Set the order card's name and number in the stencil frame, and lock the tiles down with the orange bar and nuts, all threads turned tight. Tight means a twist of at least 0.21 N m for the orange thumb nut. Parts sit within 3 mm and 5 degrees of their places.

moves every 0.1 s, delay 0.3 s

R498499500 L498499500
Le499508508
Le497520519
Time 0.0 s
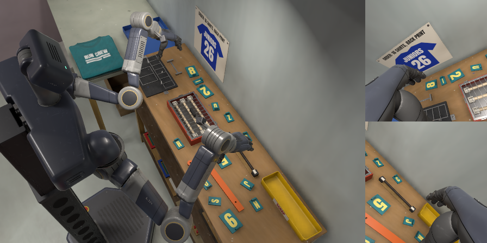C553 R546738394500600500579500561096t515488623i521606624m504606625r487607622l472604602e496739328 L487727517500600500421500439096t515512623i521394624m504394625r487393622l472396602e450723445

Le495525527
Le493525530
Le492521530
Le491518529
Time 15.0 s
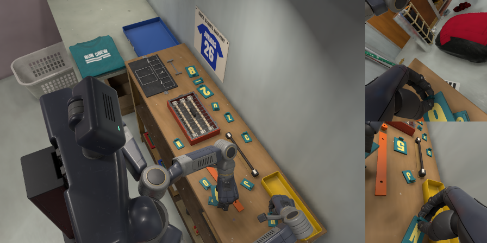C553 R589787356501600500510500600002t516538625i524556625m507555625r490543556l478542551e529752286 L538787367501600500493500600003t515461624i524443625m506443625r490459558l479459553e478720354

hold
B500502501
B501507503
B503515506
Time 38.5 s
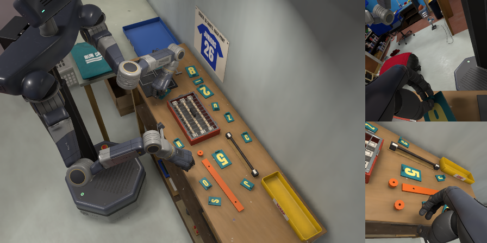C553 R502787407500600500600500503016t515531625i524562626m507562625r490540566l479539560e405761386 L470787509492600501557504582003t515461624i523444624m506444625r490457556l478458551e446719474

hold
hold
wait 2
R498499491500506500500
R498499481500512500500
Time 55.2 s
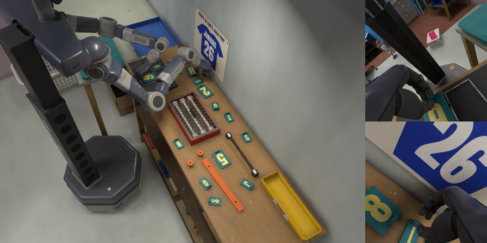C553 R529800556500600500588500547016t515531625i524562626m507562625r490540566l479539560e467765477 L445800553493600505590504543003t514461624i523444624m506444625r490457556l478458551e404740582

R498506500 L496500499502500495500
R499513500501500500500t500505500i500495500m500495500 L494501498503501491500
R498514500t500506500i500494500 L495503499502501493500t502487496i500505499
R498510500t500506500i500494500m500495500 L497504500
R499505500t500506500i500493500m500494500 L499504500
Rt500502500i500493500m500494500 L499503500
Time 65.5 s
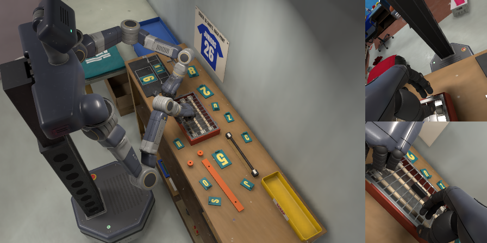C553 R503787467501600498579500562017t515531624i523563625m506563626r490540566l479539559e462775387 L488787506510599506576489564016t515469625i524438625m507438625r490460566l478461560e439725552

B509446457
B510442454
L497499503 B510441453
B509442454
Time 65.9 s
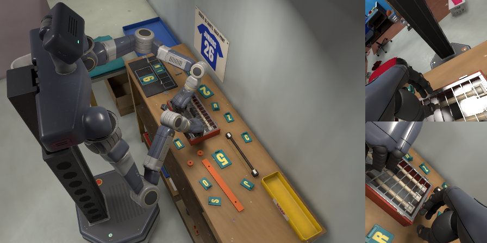C553 R515787441501600498584500554017t515531624i523563625m506563626r490540566l479539559e465775368 L503787480510599505582489556016t515469625i524438625m507438625r490460566l478461560e457725534

B509446456
B508452461
R498499501 B507460468
B505470476
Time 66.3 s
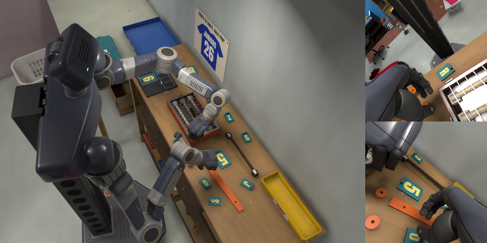C553 R527787401500600498591500541017t515531624i523563625m506563626r490540566l479539559e468775336 L521787442511599504589489544016t515469625i524438625m507438625r490460566l478461560e483725502

B503482485
B501493494
hold
hold
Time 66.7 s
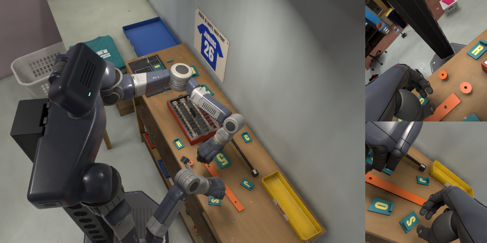C553 R531787374500600499595500533017t515531624i523563625m506563626r490540566l479539559e466775314 L529787415511599503593489536016t515469625i524438625m507438625r490460566l478461560e498724477

hold
hold
hold
hold
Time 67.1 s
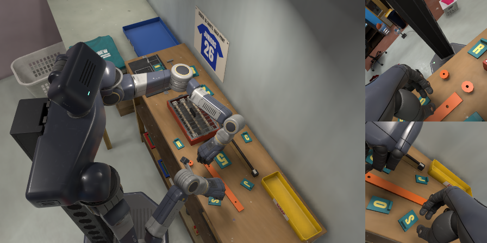C553 R531787375500600498595500532017t515531624i523563625m506563626r490540566l479539559e466775311 L529787416511599503593489535016t515469625i524438625m507438625r490460566l478461560e499725475

hold
hold
R499500496500486500500 L509501496500487500500
R500501490500473500500 L520503490499475501500
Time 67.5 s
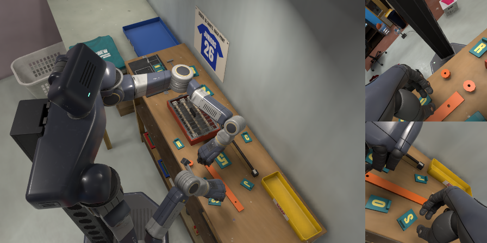C553 R531787373500600498595500532017t515531624i523563625m506563626r490540566l479539559e466775311 L529787414511599503593489535016t515469625i524438625m507438625r490460566l478461560e499725474

R501501487500468500500 L524504487499469502500
R500501488501467500500 L525504487499467502500e501504495
R500501489501468500500 L526504488499467501500e501502496
R500501489500468500500 L526503489499467500500e500503498
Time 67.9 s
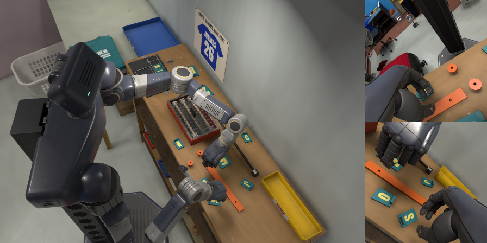C553 R531787371501600498583501556017t515531624i523563625m506563626r490540566l479539559e464774307 L535788412509600504582490557016t515469625i524438625m507438625r490460566l478461560e499726473

R499500490500467500500 L525503489498467500500e499506499
R499500490500467500500 L525503488498467500500e498505500
R500501490500468500500 L526504488498467500500e499503499
R500501490500468501500 L526504489498467500500e500501499
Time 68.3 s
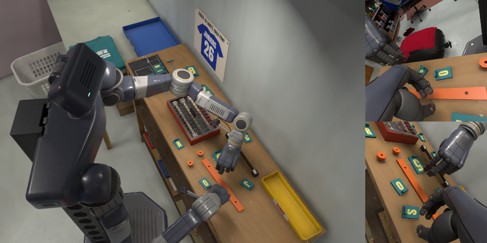C553 R532788366501600499547501588017t515531624i523563625m506563626r490540566l479539559e466767299 L547790406503600506544493590016t515469625i524438625m507438625r490460566l478461560e500728471

R500501489500467501500 L525504489498467499500
R499501490501467500500 L525504488498467499500
R499501490501468500500 L524504488499466499500
R500501489500468500500 L524504489499466499500
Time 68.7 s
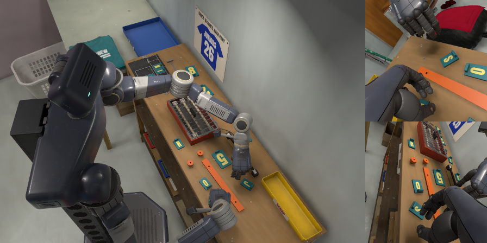C553 R532789361501600499500501600017t515531624i523563625m506563626r490540566l479539559e473760295 L559792401499600504494496600016t515469625i524438625m507438625r490460566l478461560e500729471

R500501489499467500500e526480506 L524505489498467498500e506490488
R500501490499467500500e525480508 L523507489499469498500
R500501490500468500500e525477507 L519512492499476498500
R500501490500468500500e525468504 L512516494499485498500
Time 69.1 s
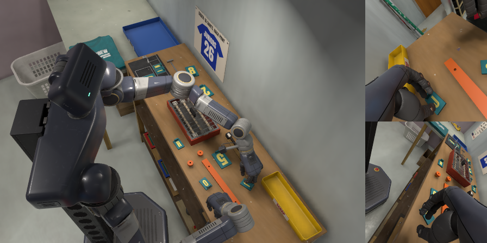C553 R533789356501600501452500588017t515531624i523563625m506563626r490540566l479539559e483753296 L570794396498600501446498584016t515469625i524438625m507438625r490460566l478461560e500728469

R500501490499468500500e525462504 L504511498500493499500
R499501490499468500500e524461507
R499501490500468500500e522463510
R500500491500471500500e518470512
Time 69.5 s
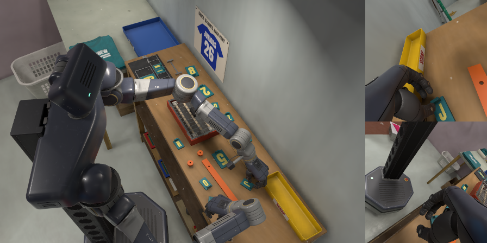C553 R533790352500600500416500554017t515531624i523563625m506563626r490540566l479539559e494742298 L578800392500600499423500564016t515469625i524438625m507438625r490460566l478461560e503726462

R500500494500482500500e510485509
L499499500
R498500500500499500500
hold
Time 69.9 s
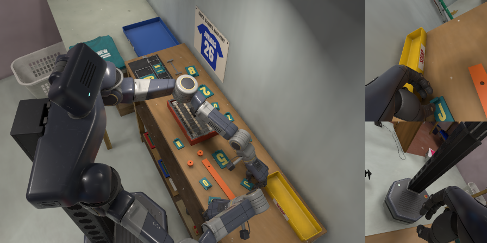C553 R534791347500600500401500511017t515531624i523563625m506563626r490540566l479539559e503726301 L578800392500600500423500563016t515469625i524438625m507438625r490460566l478461560e503726461

R499499501
hold
L498499501
hold
hold
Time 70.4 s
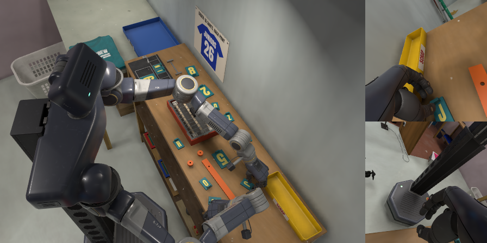C553 R533791347500600500401500510017t515531624i523563625m506563626r490540566l479539559e503726301 L578800392500600500423500563016t515469625i524438625m507438625r490460566l478461560e503726461

hold
L499506501
L499513500500499500500t500495500i500503501m500504501
L498514499t500494500
L498510500t500494500i500505500m500505500
L499505501t500494500i500507500m500506500
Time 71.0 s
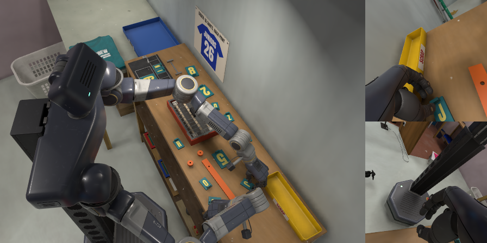C553 R533791347500600500401500511017t515531624i523563625m506563626r490540566l479539559e503726302 L578801392500600500423500563016t515469625i524438625m507438625r490460566l478461560e503727460

Lt500495500i500506500m500506500
L498500501t500498499i500503499m500502499
Lt500493497i499503498m499503497l501500499
R499500503 L498499501t501487495i498504497m499505496r500500497l501500497
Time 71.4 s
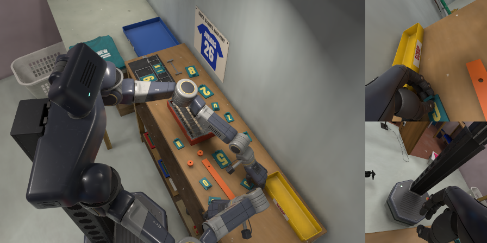C553 R534791347500600500401500511017t515531624i523563625m506563626r490540566l479539559e503726302 L578806392500600500422500563005t515463625i524443626m507443626r490460566l478461560e503730459

R497501513 L498489501t502484495i498506498m499506497
R496503525 L499478503r500500497l501500497
R495504537 L498470513t501486495r500500497l501500497
R494505545e513505528 L496470524t501487495i499508497m500507497r500500497
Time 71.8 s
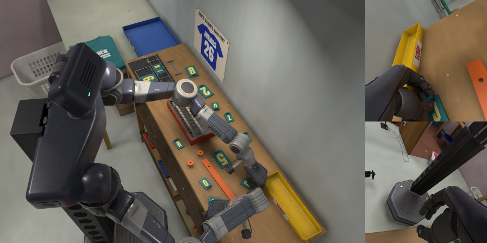C553 R533791347500600500401500511017t515531624i523563625m506563626r490540566l479539559e503726302 L578806392500600500422500563003t515462625i524444625m506444625r490460565l479461559e503730459

R494508548e514504533 L495478535r500500497l500500498e494488530
R494510546e511507534 L494489542r500500497l500500498e491494532
R496514532e507509527 L494495544e487500531
R497516517 L495497542e487503527
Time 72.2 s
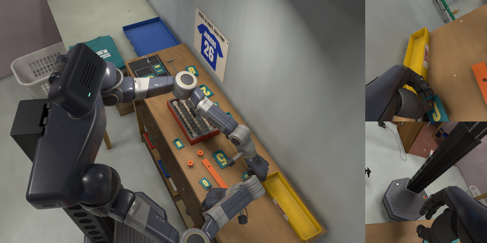C553 R532793362500600500401500511017t515531624i523563625m506563626r490540566l479539559e507728310 L577795397500600500422500563002t515461624i524444626m506444625r490460561l479461555e502724466

R498511506 L495497533i498506498r499499499l500499499
L496497522
L498498511
Lr500499499l500499499
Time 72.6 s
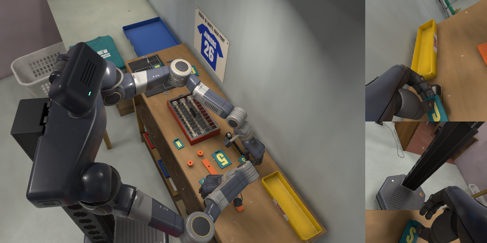C553 R531799376500600500401500511017t515531624i523563625m506563626r490540566l479539559e511732321 L576792416500600500422500563002t515462624i524445625m507444625r491461558l479461553e497722481

hold
hold
Lr500498499l500499499
hold
